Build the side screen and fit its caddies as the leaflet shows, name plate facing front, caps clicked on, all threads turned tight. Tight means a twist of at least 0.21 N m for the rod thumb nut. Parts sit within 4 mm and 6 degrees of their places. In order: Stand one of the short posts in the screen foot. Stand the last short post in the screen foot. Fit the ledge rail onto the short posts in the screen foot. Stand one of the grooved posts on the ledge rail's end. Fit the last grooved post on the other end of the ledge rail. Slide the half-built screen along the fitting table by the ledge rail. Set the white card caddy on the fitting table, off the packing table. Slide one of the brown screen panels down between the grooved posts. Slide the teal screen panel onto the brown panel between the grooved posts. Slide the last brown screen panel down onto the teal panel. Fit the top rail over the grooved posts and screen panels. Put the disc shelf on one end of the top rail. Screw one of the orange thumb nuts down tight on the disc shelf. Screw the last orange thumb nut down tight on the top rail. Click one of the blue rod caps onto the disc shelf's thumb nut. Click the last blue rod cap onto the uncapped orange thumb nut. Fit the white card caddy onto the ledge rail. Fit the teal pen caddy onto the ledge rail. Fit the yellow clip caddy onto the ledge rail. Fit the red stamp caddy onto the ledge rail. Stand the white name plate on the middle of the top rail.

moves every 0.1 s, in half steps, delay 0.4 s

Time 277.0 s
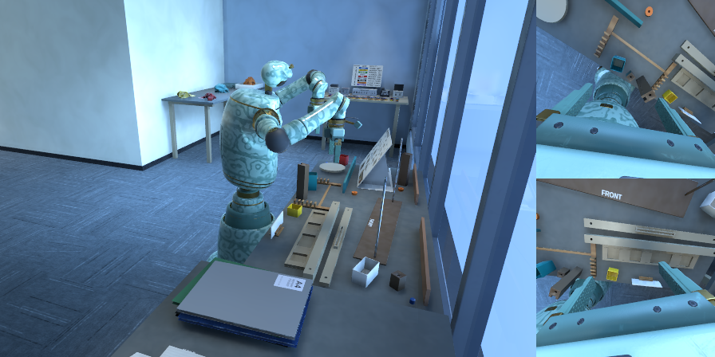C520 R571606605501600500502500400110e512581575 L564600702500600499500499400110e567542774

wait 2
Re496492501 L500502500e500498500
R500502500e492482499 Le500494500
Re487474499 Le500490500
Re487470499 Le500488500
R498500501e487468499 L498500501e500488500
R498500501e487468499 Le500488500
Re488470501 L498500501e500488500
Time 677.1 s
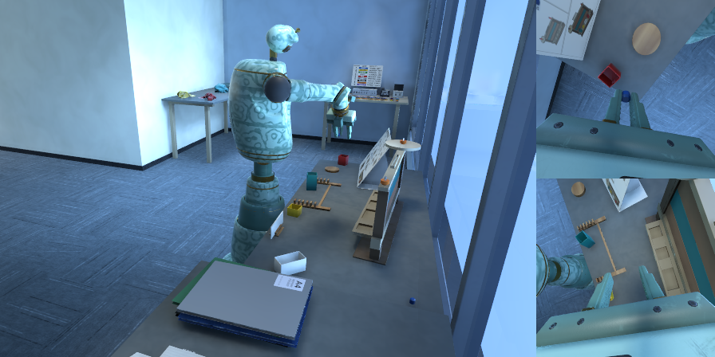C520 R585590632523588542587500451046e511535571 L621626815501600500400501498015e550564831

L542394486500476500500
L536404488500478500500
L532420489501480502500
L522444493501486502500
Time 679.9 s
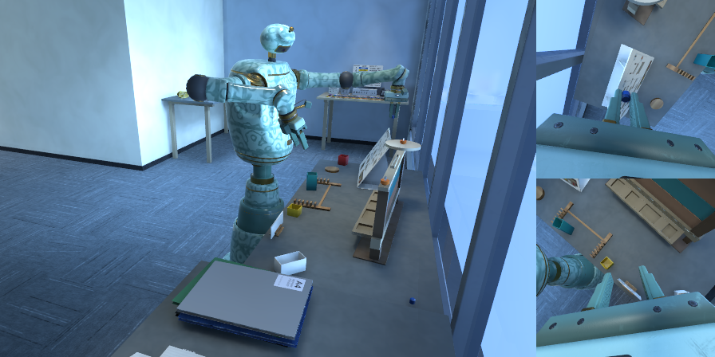C520 R533591590541588524551500414046e443535574 L668584717500600500401500517015e610543764

B500496458
B501497469
B501498480
hold
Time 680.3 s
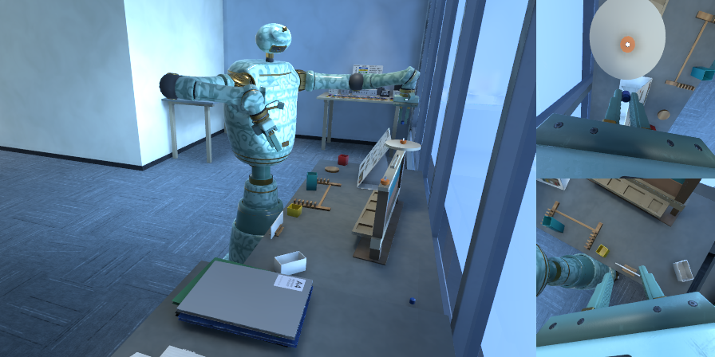C520 R508590582545588515532500405046e412535587 L666584677500600500407500537015e620543732

hold
hold
hold
hold
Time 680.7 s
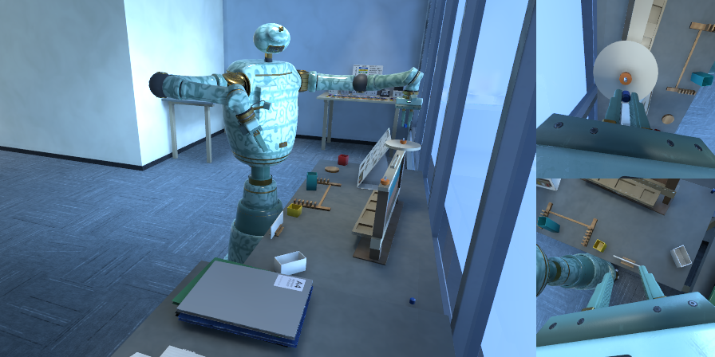C520 R500590580546588512526500403046e405535592 L664584665501600500410500543015e622543723

hold
hold
L498510501
L499522498
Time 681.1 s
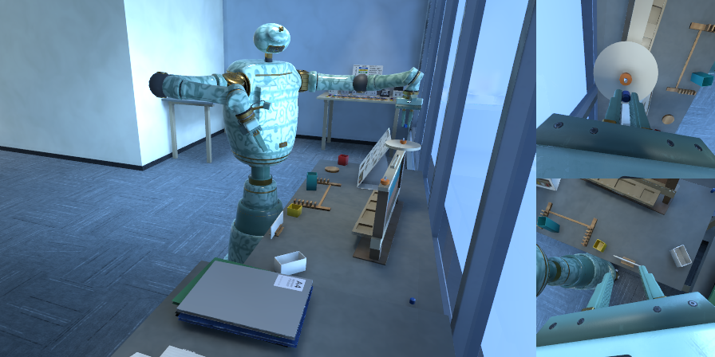C520 R500590581546588512526500403046e405535592 L664584666501600500410500543015e622543723

L499532498
L498538497
L497534500
L497526500
L500514500
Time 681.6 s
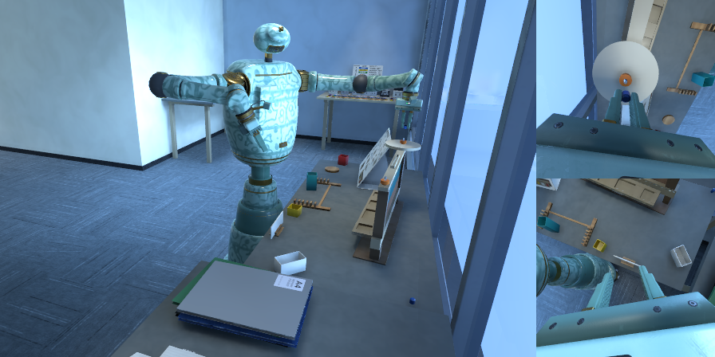C520 R500590581546588512526500403046e405535592 L664587666500600500410500543015e622545723

hold
hold
hold
L499502498498500501500
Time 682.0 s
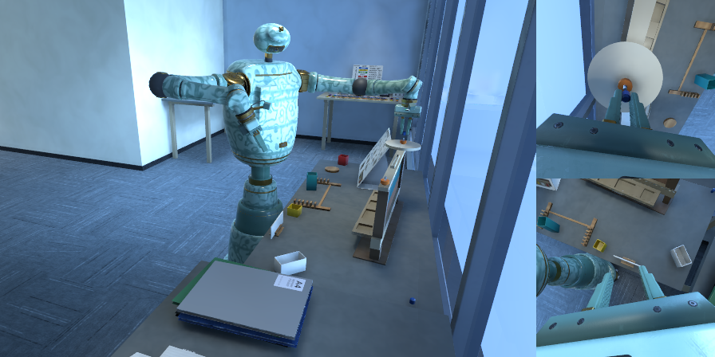C520 R500590581546588512526500403046e405535592 L664594665500600500410500543015e622548724

L499506498497500500500
L500508497497502500500
L502506499
hold
hold
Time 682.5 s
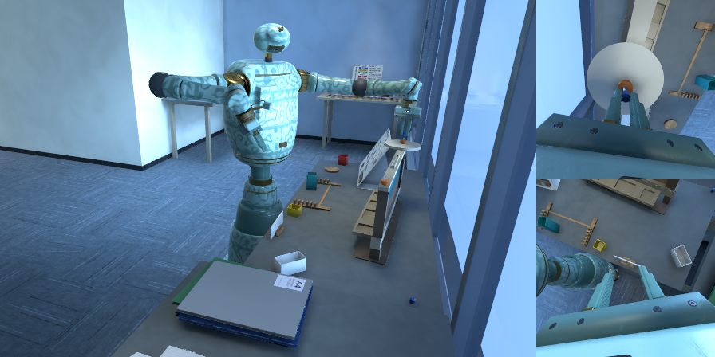C520 R500590581546588512526500403046e405535592 L664595665500600499410500543015e622549723

L498498501
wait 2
L500502500
L500504500
L498508501
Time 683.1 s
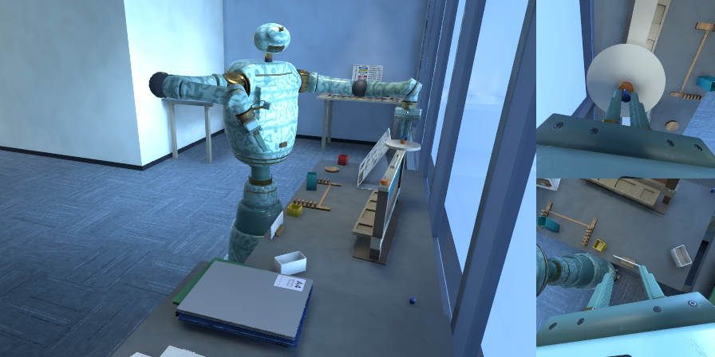C520 R500590581546588512526500403046e405535592 L664596665500600499410501543015e621549724

L498508501
L500508500
L500506500
hold
hold
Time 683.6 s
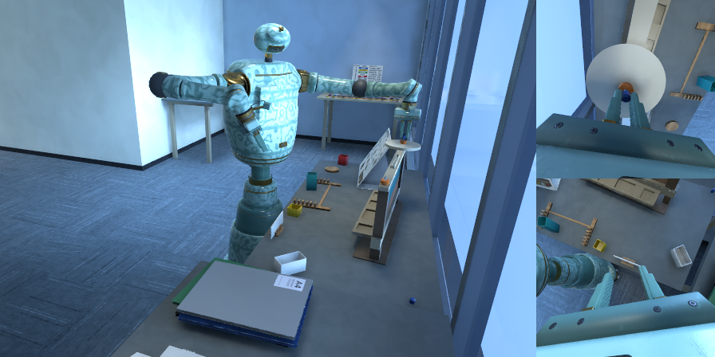C520 R500590581546588512526500403046e405535592 L664597665500600499410501543015e621550724

hold
L498502501
L498506501
L500510500
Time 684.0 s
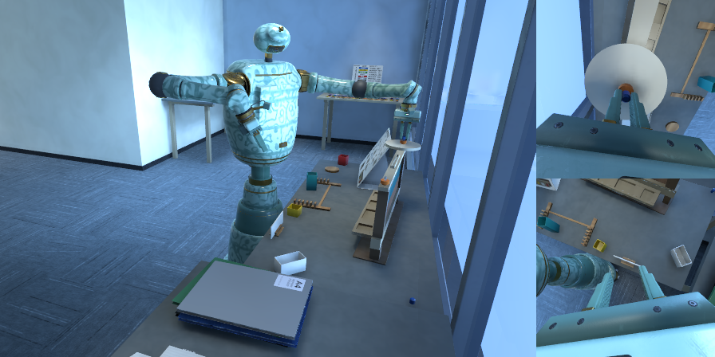C520 R500590581546588512526500403046e405535592 L664598665500600499410501543015e621551724

L500510500
L500514500
L500516500
hold
hold
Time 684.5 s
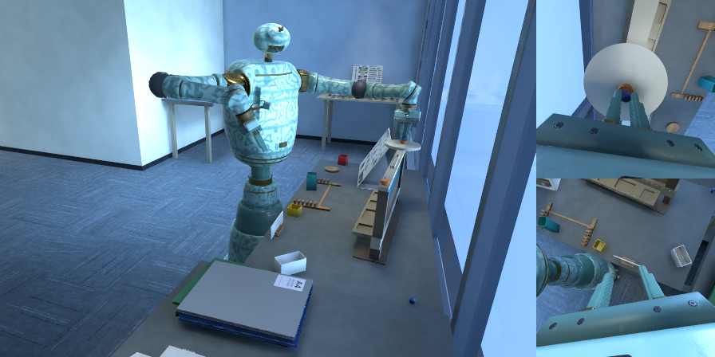C520 R500590581546588512526500403046e405535592 L664599665501600498410501543015e621551724

hold
L500510500
L500506500
L500500500
L500496500
L499494498
hold
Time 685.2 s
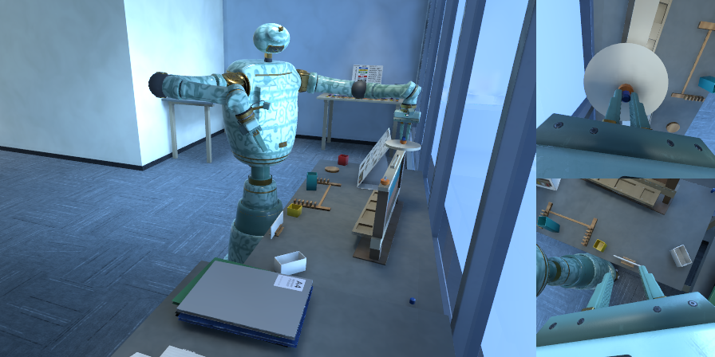C520 R500590581546588512526500403046e405535592 L664599665501600498410501543015e621551724

hold
L499494498500500500517
hold
L498498501
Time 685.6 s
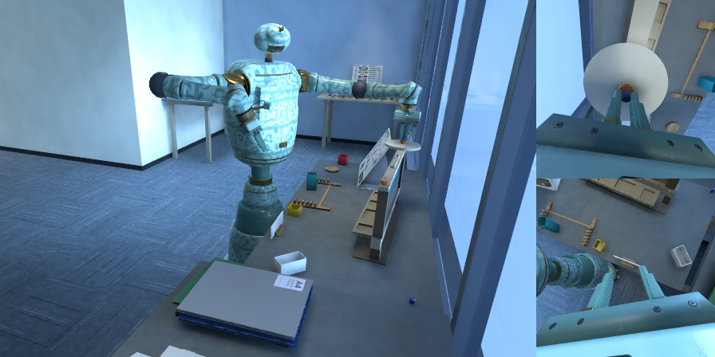C520 R500590581546588512526500403046e405535592 L664599665500600499410501543015e621551724

hold
hold
hold
hold
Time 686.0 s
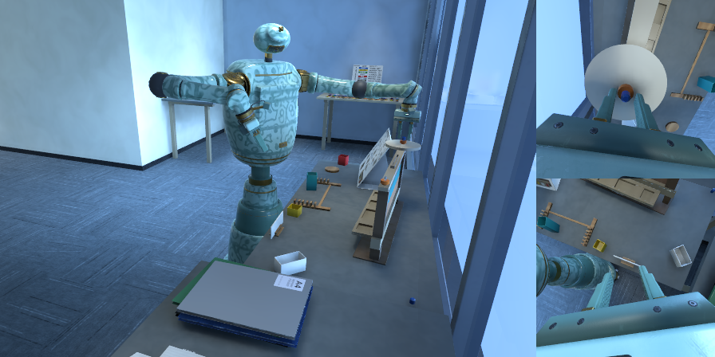C520 R500590581546588512526500403046e405535592 L664598664500600499410501543032e621551723

L500488500
L501474502
L500456500
L498446501
L498452501
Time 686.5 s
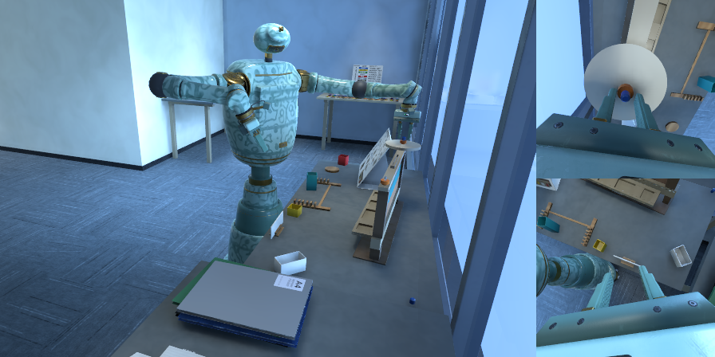C520 R500590581546588512526500403046e405535592 L664598665500600499410501543032e621550724

L500466503
L500482500
hold
L500500500
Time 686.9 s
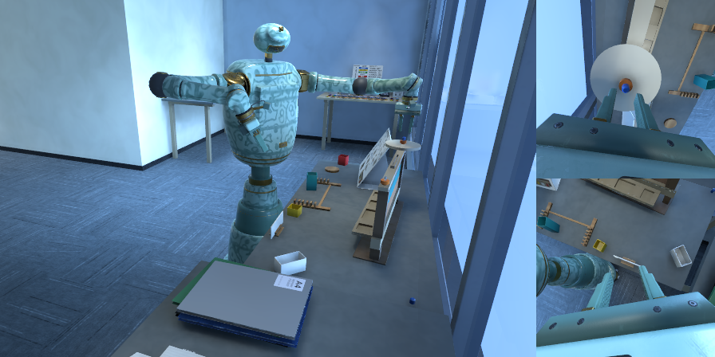C520 R500590581546588512526500403046e405535592 L664589665500600499410501543032e622547723

hold
hold
R506500495
R516500491
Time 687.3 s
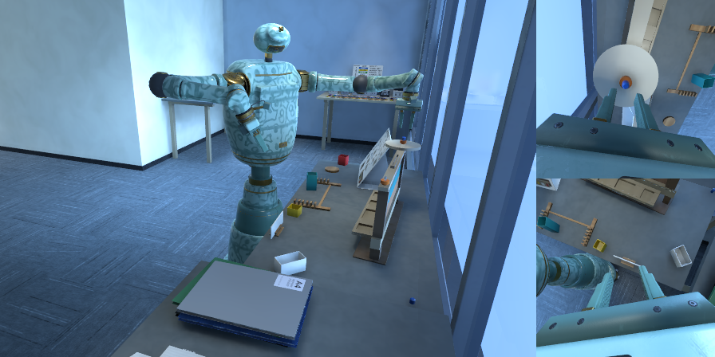C520 R500590581546588512526500403046e405535592 L664586665500600499410501543032e622544723

R524498485
R525498484
R524498485
R518498487499498498500
R510500493
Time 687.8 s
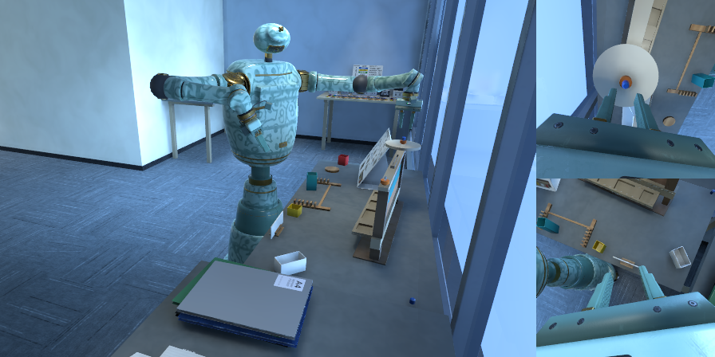C520 R503590579546588512526500403046e408537589 L664586665500600499410501543032e622545723

R503500498500500500500
hold
hold
hold
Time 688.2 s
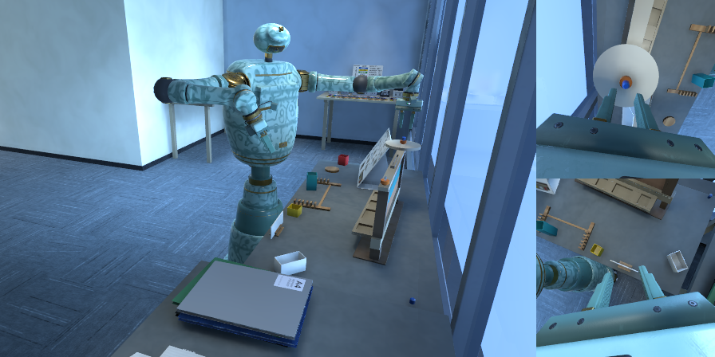C520 R507590576546588513527500404046e411539585 L664586665500600499410501543032e622545723

L498498501
R498498501e498506501 Le502502503
Re498510501 L500498500
Re498516501 L500498500e503508500
R500496500e500518500 Le504510502
Re500522500 Le504514502
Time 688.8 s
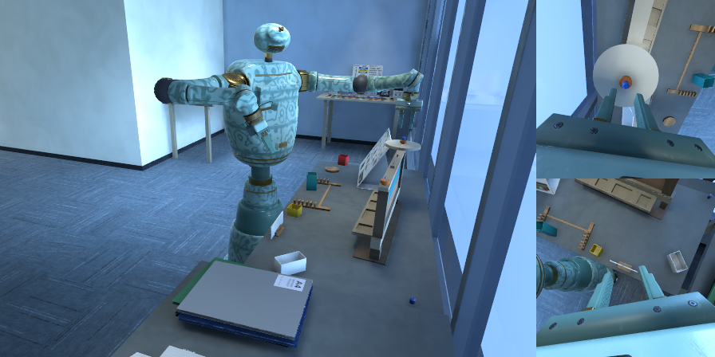C520 R507590576546588513526500404046e411539585 L664586665500600499410501543032e622545723

Re500526500 Le506514501
Re502530499 L500496500e506514501
R500500500e503534498 Le506518498
Re503536498 Le507518500
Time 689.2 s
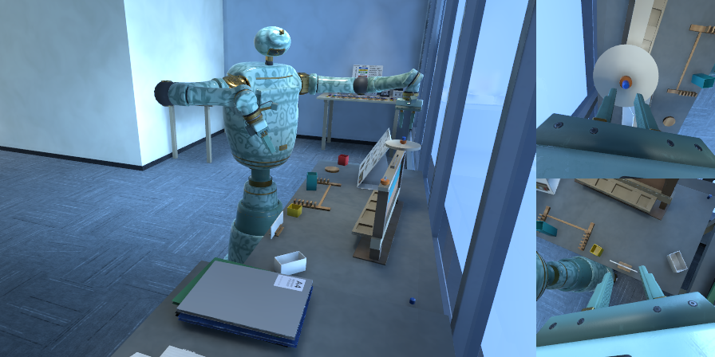C520 R507590576546588513526500404046e411543585 L664586665500600499410501544032e623547723

R501498502e505538496 L500498500e507520500
R501498502e506542495 Le509520499
Re506542495 L500496500500500500500e508520497
Re508542494 Le508520497
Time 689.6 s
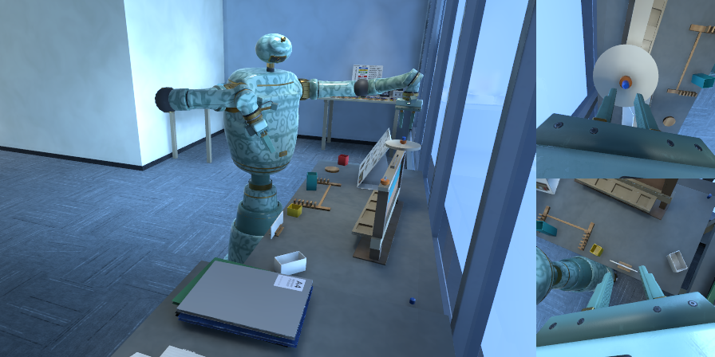C520 R507590576546588513526500404046e412550585 L664586665500600499410501544032e624550723

Re509544491 L500498500e508518497
Re510544490 Le505516496
Re512542489 Le505516496
R500500500e512540489 Le505516496
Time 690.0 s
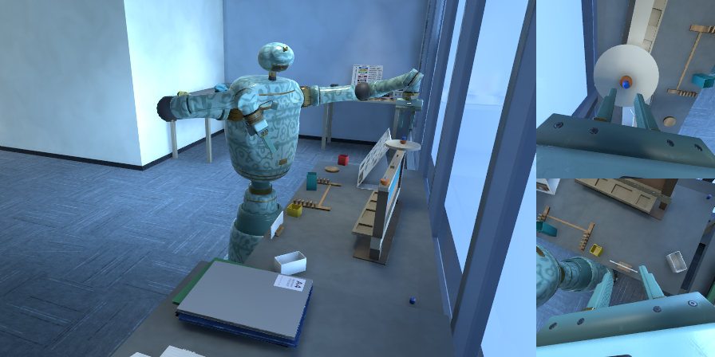C520 R507590576546588512526500404046e413559584 L664586665500600498410501544032e626555723

Re513540488 Le503516498
Re512538486 L500500500e502514496
Re513534488 L500500500e502512496
R500500500e512528489 Le503510498
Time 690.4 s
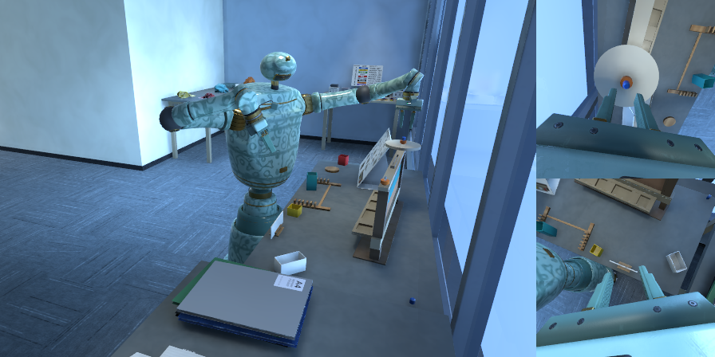C520 R507590576546588512526500404046e415568582 L664586665500600499410501544032e627558722

Re513524488
Re509520491 L502500499e502506499
hold
R501502502e502510496
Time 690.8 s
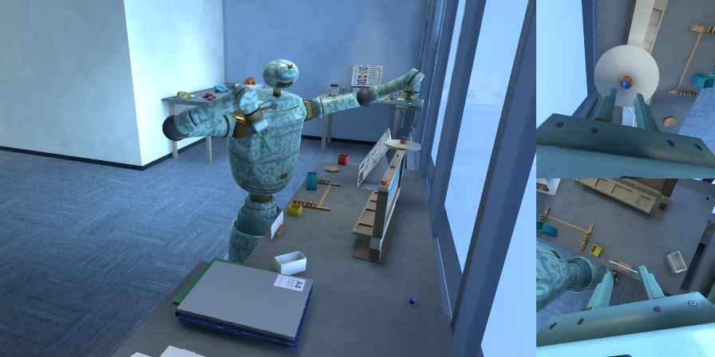C520 R507590576546588512527500404046e417573580 L664585665500600498410501544032e628560721

Re502506496
R500502500
hold
hold
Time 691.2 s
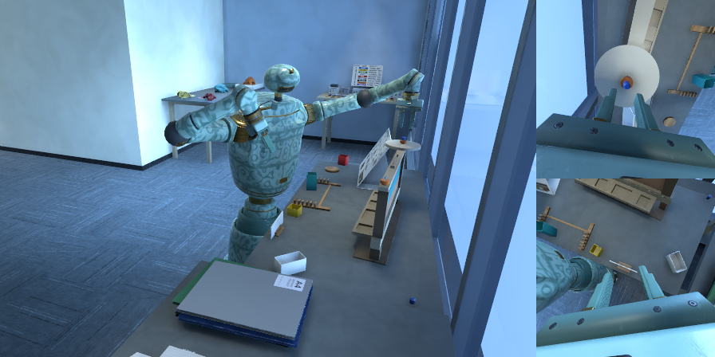C520 R507590576546588513527500404046e420577578 L664586665500600498410501544032e628561721

hold
L492504506497498500500
L481508514494496502500
L467514526490494503500e502506563
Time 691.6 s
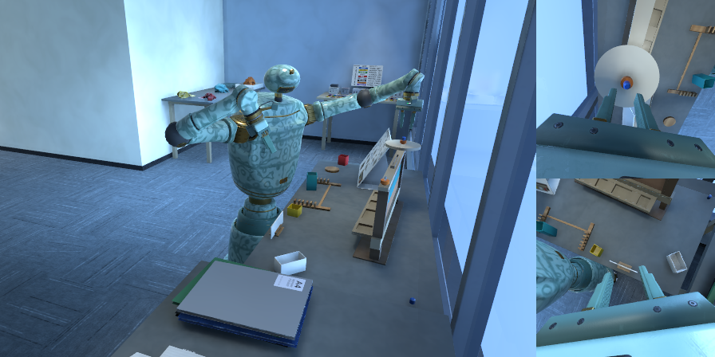C520 R507590576546588513527500404046e420578578 L664586665500600499410501544032e628562720

L453522534486492505500e502516580
L437528546483490507500
L425532553480488507500
L421534558479488508500
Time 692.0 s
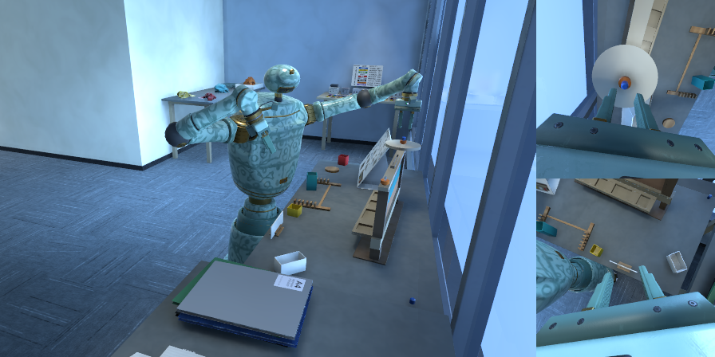C520 R507590576546588513527500404046e420578578 L662587666500600497409501542032e629563724

L419536559477488509500
L418536557478486511500
L417534559478486511500
L418534557477488509500
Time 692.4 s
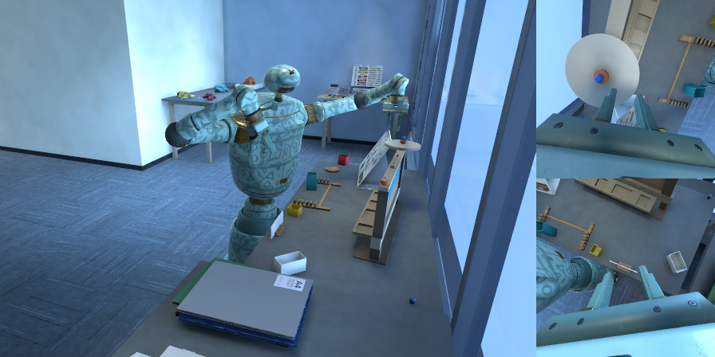C520 R507590576546588513527500404046e420578578 L650592675498599485407503535032e628568744

L423532557477488509500
L432528550481490509500
L444524541486492508500
L458516528489494505500
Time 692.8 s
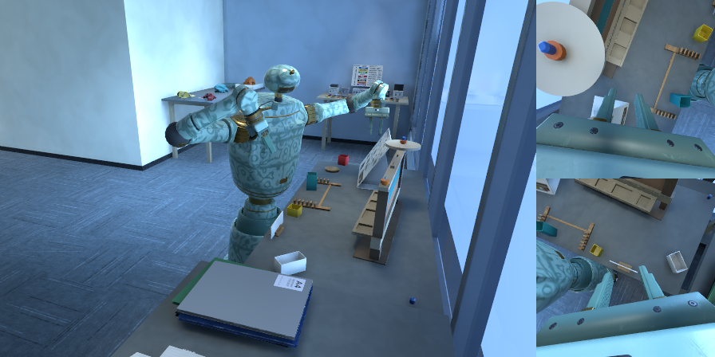C520 R507590576546588513527500404046e420578578 L631601688495594467403503524032e615580773

L473510517494496505500
L487504509
hold
hold
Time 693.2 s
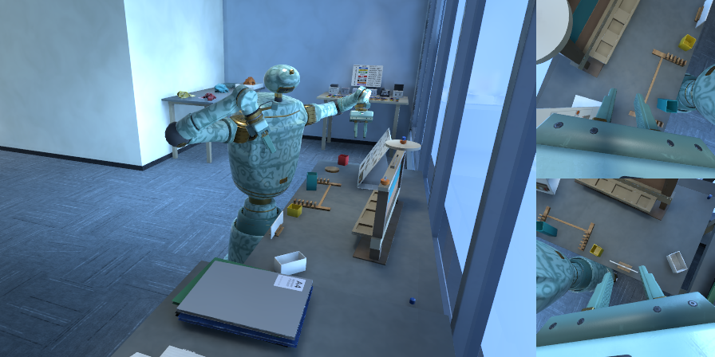C520 R507590576546588513527500404046e420578578 L617607697494589454401502517032e600585788

L500500500
hold
B500497505
B499491513
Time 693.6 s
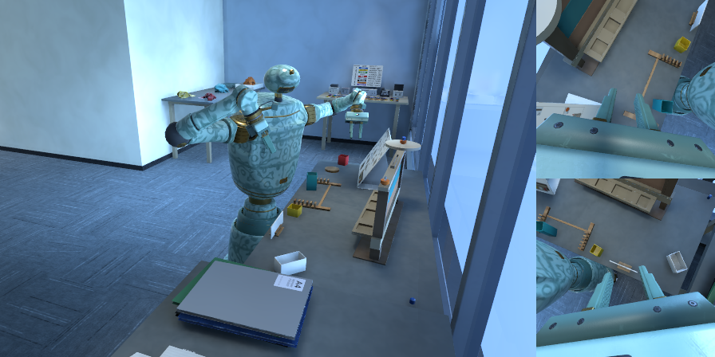C520 R507590576546588513527500404046e420578578 L615608699493588453401500516032e598585789

B498484523
B498477533
B498471543
B498466551
B498461559
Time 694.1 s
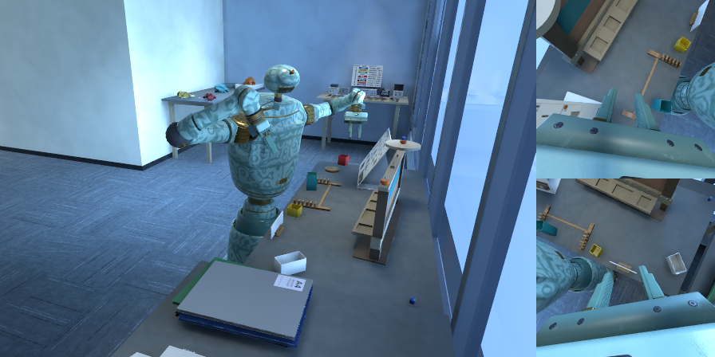C520 R509590574545588514530500405046e422578573 L612608701494588453401500512032e592585790

B498456566
B498451572
B498448576
B498446580
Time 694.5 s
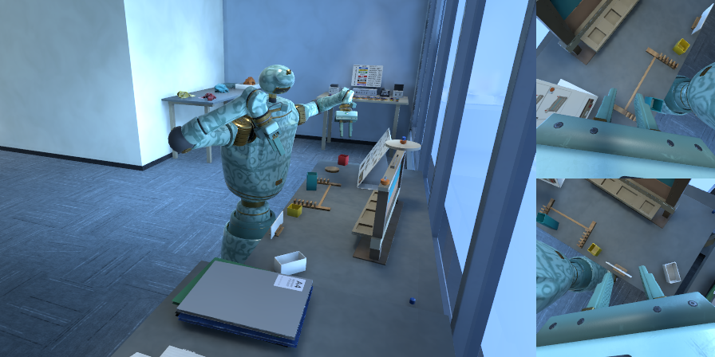C520 R517590568543588521544500410046e431578553 L601608708501588452400500498032e568585794

B498445582
B497444583
B497444583
B498445582
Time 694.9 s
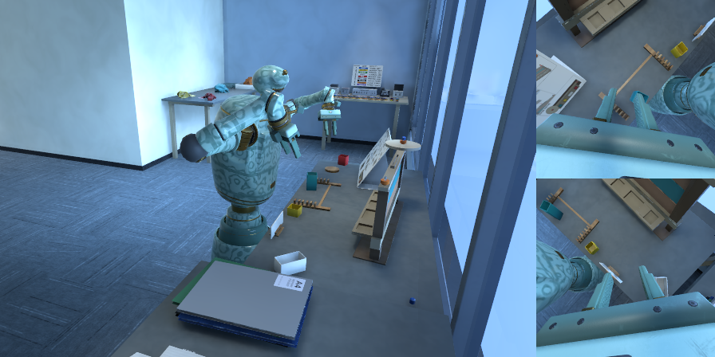C520 R528590560538588529560500420046e444578533 L584608714510588453402500479032e540585793

B498447579
B498450574
B498453569
B498457563
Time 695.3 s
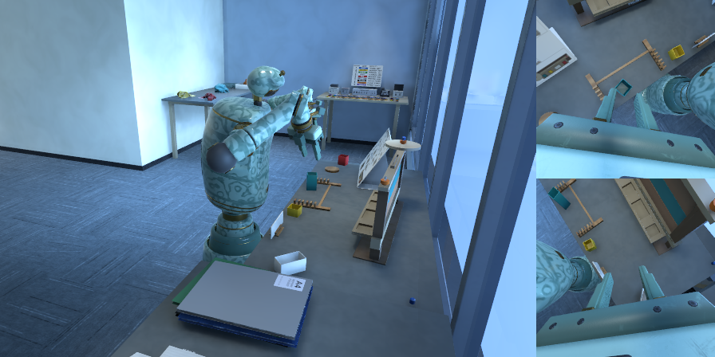C520 R546590554529588538580500439046e476578503 L558608718523588458412500453032e490585779

B498462556
B498468548
B498474540
B498480530
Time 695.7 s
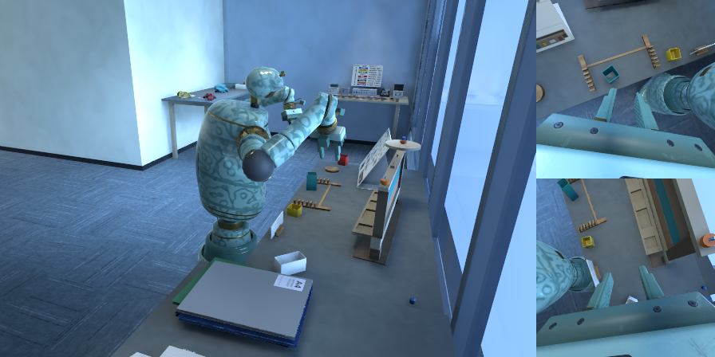C520 R559590553521588543589500455046e497578491 L541608716530588463422500437032e466585766

B499486520
B499493510
hold
hold
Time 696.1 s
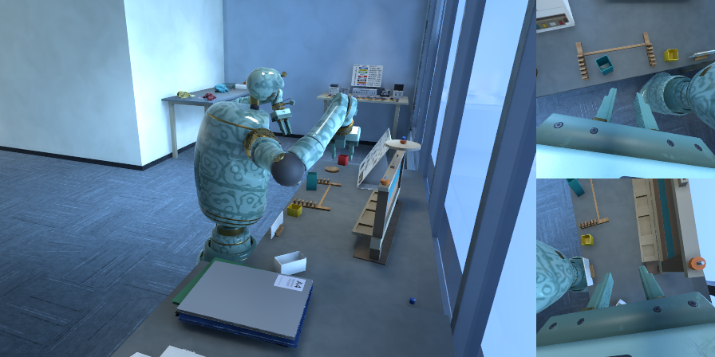C520 R570590554515588545595500468046e520578483 L528608712535588468432500427032e444585749

hold
hold
R502506493498504501500
R508512487500508503500
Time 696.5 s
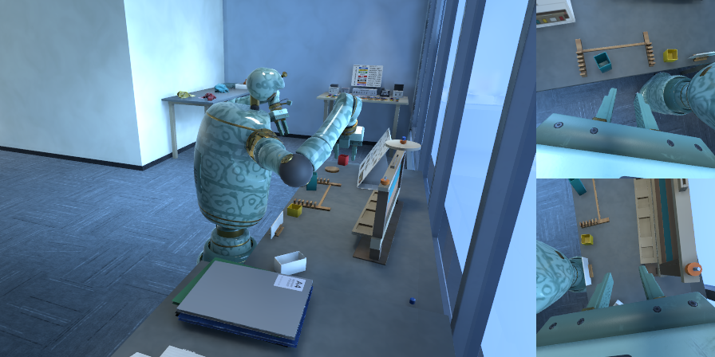C520 R571590555514588545595500470046e522578482 L526608712536588468433500426032e442585747

R516522474498514504500
R522534462498522507500
R528546450494528509500
R532552442493534510500
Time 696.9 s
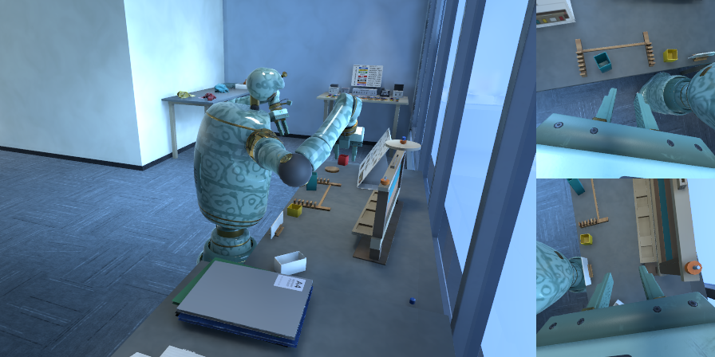C520 R572592553515588545594501467046e521577482 L527608712536588468433500426032e442585747

R537556438493536510500
R538556437494536509500
R536556437493536510500
R536556437493536510497
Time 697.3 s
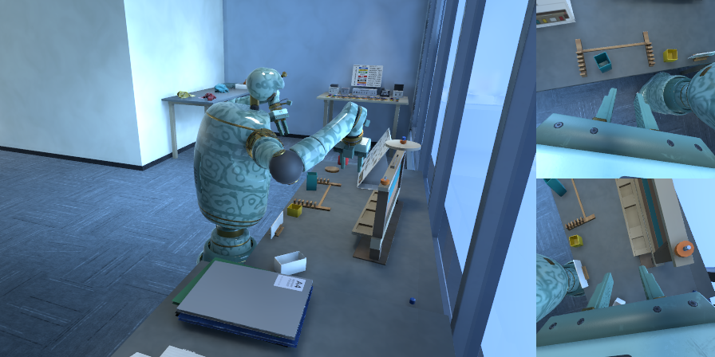C520 R577599545517590540588505453046e516575481 L527608712536588468433500426032e442585747

R536556437493536510500
R537556438494536512500e512512499
R535556440494536512500
R535556440493538510500
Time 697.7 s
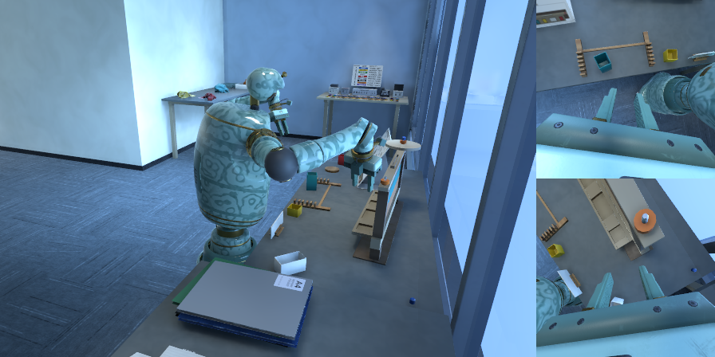C520 R586613530519594530569509429043e512573481 L527608712536588468433500426032e442585747

R534558438493538510500
R534558438493536510500
R537556438493536510500
R537556438493536510500
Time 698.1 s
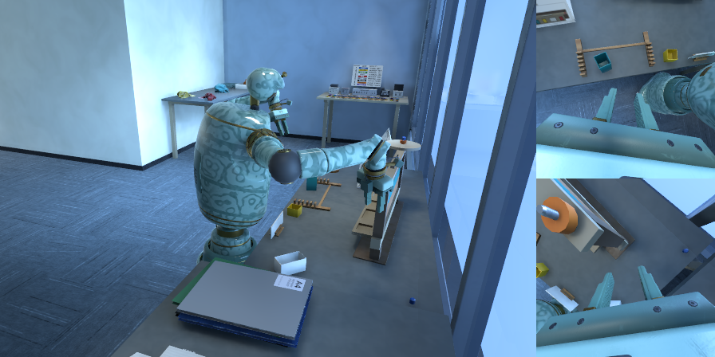C520 R593625517517596522547511413043e516575481 L527608712536588468433500426032e442585747

R535556440493536510500
R534556441493536510500
R535556440493538510500
R535556440493538510500
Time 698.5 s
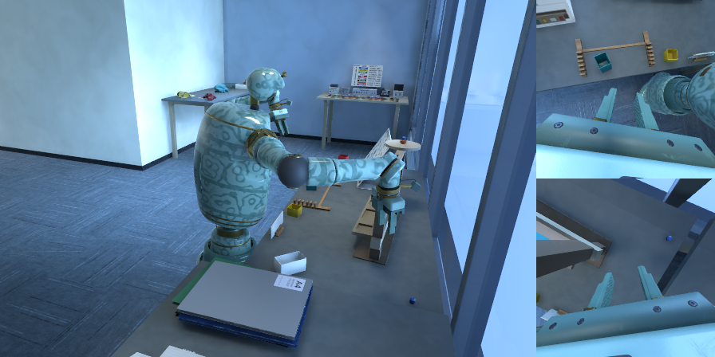C520 R601637504513598513522510403043e523580482 L527608712536588468433500426032e442585747

R534556441493536510500
R532554442493534510500
R529548449493530508500
R526540458495526506500
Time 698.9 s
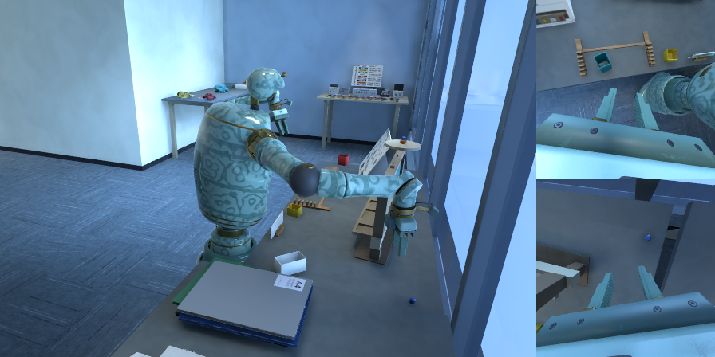C520 R608647493508599507498507400043e530586484 L527608712536588468433500426032e442585747

R519526471496520505500
R511516485497512502500
R505506494
hold
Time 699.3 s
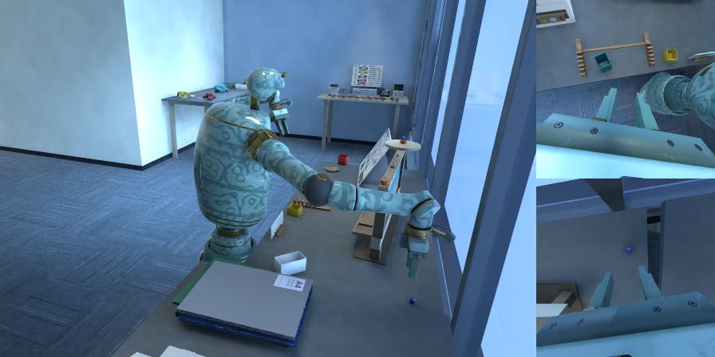C520 R615659480501600501473502404043e543597492 L527608712536588468433500426032e442585747

hold
R501500502
R500502500
R500510500
